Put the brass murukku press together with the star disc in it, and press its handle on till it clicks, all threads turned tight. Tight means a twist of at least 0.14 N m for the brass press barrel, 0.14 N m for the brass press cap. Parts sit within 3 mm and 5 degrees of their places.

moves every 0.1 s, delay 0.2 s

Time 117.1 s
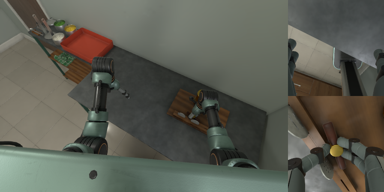C560 R580704332500600500582500557012t500483644i512510645m488515646e570624256 L462660343500600500600500492126t500575645i512426647m488426647e456623266

R505468509500506499500t500520491i500485493m500482493
R506460512500510499500t500523489i500483492m500480491
R506456514500512498500t500525487i500481491m500478490
R507452516501513498500t500526486i500480490m500477489
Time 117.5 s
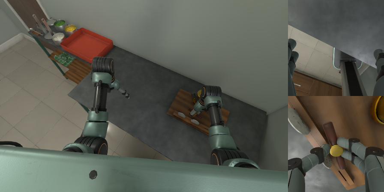C560 R581694335501600500584499554012t500483644i512510645m488515646e571623256 L462660343500600500600500492126t500575645i512426647m488426647e456623266

R508452516501514498500
R509453516500514498500
R510461520500513498500
R513474527501513498500
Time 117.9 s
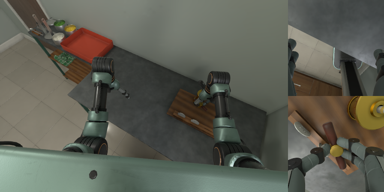C560 R585675341503600501593497537011t500484644i512509645m488515646e573621261 L462660343500600500600500492126t500575645i512426647m488426647e456623266

R515487531501513499500
R515496531501511499500
R513501524501508499500
R509502517501506499500
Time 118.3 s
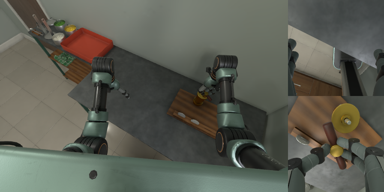C560 R590664352505600500598495518011t500484644i512509645m488515646e576615273 L462660343500600500600500492126t500575645i512426647m488426647e456623266

R505501510
hold
R500498499500500499500
hold
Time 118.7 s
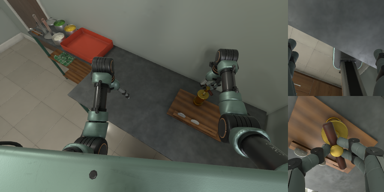C560 R594665360506600500599494509011t500484644i512509645m488515646e577608281 L462660342500600500600500492126t500575645i512426647m488426647e456623266

R499499499
hold
hold
R499502499t500525487m500476488
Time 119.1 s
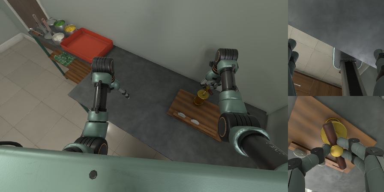C560 R594665361507600500599493509011t500484644i512509645m488515646e577608282 L462660342500600500600500492126t500575645i512426647m488426647e456623266

R499505499
R499506499
R500505499
R500504499
